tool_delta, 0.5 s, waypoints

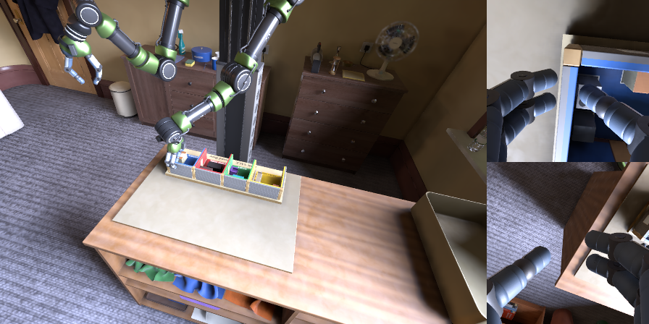R -559 397 842, 0 100 0, 95 0 30, 30, tips 0 -24 146, 12 23 146, -12 23 147. L -259 728 757, -17 99 -3, 24 7 97, 19, tips 0 19 145, 12 -17 146, -12 -17 146. Base. Camera 825, 6 68 73, 100 -8 0

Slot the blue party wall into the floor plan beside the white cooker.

R500501500500500500499t500501500i500500500m500500500 L437494430522508487526t500513500i500487500m500487500 B500499500
